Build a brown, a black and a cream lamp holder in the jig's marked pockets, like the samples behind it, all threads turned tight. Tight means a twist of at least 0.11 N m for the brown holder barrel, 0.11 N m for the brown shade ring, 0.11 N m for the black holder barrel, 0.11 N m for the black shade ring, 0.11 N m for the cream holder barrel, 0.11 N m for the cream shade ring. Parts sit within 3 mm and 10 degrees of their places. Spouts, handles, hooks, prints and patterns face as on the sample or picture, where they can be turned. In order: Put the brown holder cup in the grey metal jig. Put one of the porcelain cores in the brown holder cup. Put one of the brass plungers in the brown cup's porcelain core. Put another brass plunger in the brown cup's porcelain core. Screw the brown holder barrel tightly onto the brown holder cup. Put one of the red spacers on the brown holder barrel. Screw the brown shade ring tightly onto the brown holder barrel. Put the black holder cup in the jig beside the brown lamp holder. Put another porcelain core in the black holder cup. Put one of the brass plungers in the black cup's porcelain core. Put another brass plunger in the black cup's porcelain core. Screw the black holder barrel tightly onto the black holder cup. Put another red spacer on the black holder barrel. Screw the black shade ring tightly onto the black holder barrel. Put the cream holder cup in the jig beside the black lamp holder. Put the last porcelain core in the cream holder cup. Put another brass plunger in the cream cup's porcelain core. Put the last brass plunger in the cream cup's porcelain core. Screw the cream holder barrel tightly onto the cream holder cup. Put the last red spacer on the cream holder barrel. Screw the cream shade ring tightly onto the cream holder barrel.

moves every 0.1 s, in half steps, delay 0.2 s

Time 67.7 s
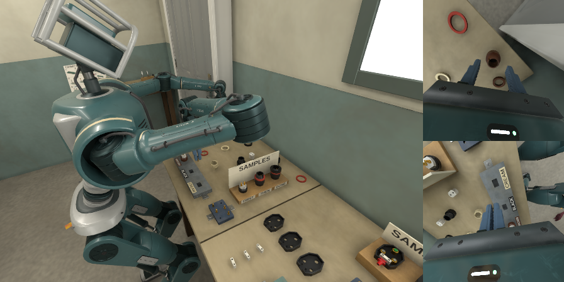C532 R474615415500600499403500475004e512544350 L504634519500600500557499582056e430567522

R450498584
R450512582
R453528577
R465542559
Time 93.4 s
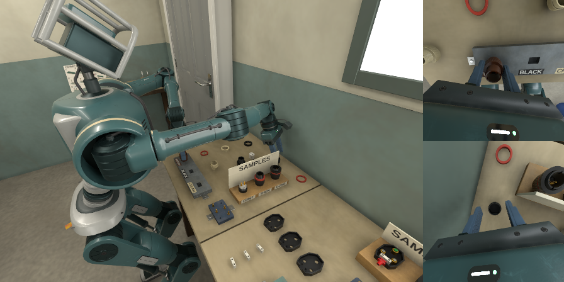C532 R562634435528594480442500418052e508564384 L456637449500600499505499400039e435560518

L499502502502606501500e506484494
L499502502503606499500
L499502502503590499500
L499502502500550500500
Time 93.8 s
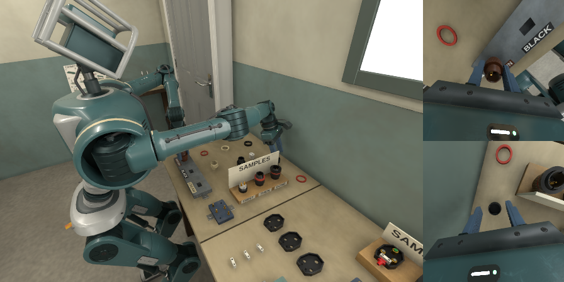C532 R562634435528594480442500418052e508564384 L456637449501600499432500427039e436557518

hold
hold
L499502502502500501510
L499502502502500501509
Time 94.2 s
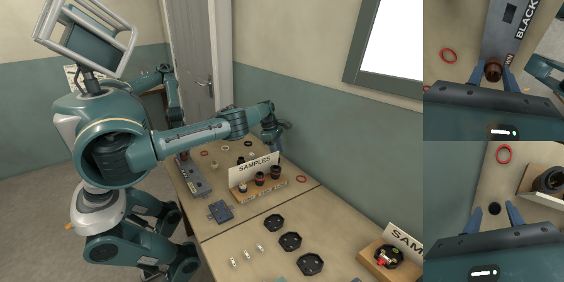C532 R562634435528594480442500418052e508564384 L456637449501600499412501453039e436555517

hold
hold
L500500500500496500500
L500500500500462500500
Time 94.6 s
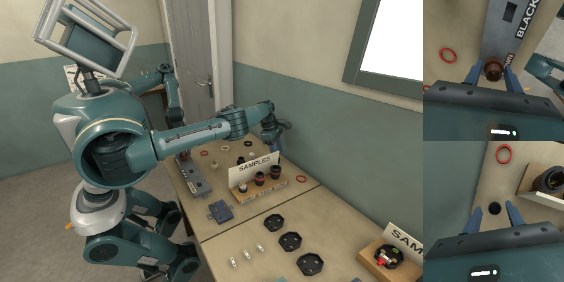C532 R562634435528594480442500418052e508564384 L455637449501600500412501453048e436556517

L500500500500422500500e499506502
L501500498498402499500
L501500498498396499500
L500500500497394501500
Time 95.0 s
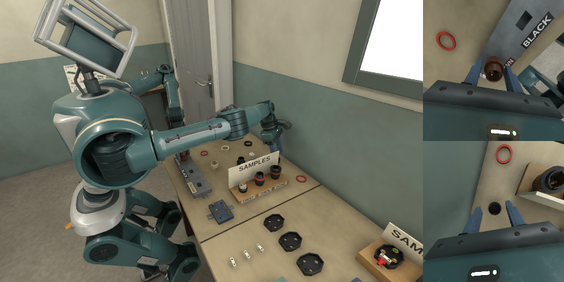C532 R562634435528594480442500418052e508564384 L455638449501600500437500422048e436556517

L500500500499394502500e497508505
L500500500500396500500
L500500500500396500500
L498500499498396499500
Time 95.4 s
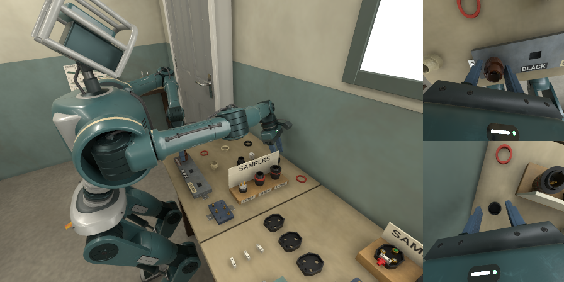C532 R562633435528594480442500418052e508564384 L456637449500600499512499401048e435559518

L501500498498396499500
L500500500497396501500e495514504
L500500500497396501500
L500500500500394500500
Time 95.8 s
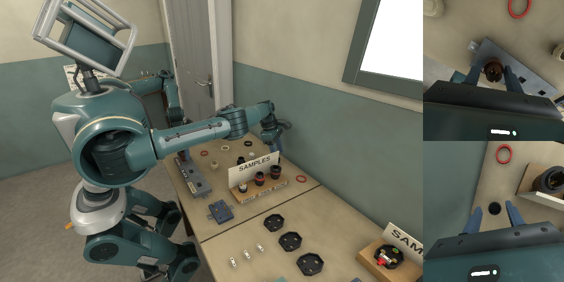C532 R562634435528594480442500418052e508564384 L455637449501600499580498440048e434563519

L500500500500394500500
L501500498498396499500
L500500500498396499500e496510502
L500500500499396502500
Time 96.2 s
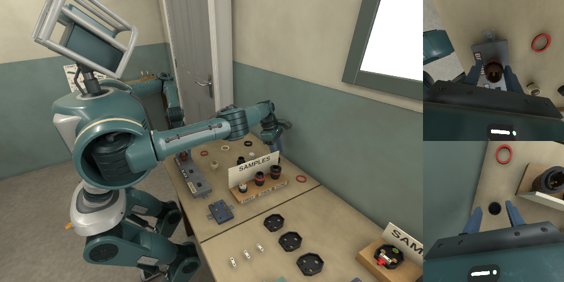C532 R562634435528594480442500418052e508564384 L455637449501600498599499516048e433567520

L500500500499394502500
L500500500498396499500
L500500500498396499500
L500500500499396502500
